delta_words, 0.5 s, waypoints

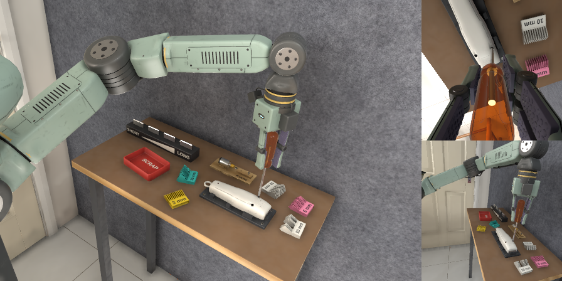R 170 449 632, 1 100 -1, 83 0 55, 25. Camera 1406, 5 55 84, 100 -9 0

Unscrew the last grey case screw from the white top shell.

R right 1 down 5 ccw 8 close 9
